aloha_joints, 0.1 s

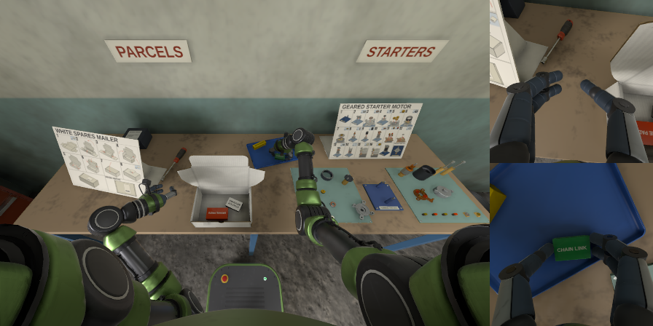R joints 3 28 80 37 -85 97, 705 -200 874, 28 -7 -96, -22 -98 1, 54, tips 0 -35 145, 12 35 146, -12 39 146. L joints 44 -15 140 65 -106 58, 431 329 985, 78 4 -63, 3 -100 -2, 27, tips 0 23 145, 12 -21 146, -12 -22 146. Torso joints 592. Base. Head 0 53. Camera 107 0 1590, 61 0 -80, 0 -100 0
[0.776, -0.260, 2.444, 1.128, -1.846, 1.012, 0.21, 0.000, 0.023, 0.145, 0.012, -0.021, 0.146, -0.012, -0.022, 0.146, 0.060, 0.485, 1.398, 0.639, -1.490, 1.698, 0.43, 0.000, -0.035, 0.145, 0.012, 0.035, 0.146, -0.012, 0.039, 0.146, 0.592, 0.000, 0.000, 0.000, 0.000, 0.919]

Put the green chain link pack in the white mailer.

[0.775, -0.259, 2.443, 1.128, -1.846, 1.013, 0.21, 0.000, 0.022, 0.145, 0.012, -0.021, 0.146, -0.012, -0.022, 0.146, 0.061, 0.485, 1.395, 0.643, -1.487, 1.696, 0.42, 0.000, -0.036, 0.145, 0.012, 0.035, 0.147, -0.012, 0.034, 0.147, 0.591, 0.000, 0.000, 0.000, 0.000, 0.919]
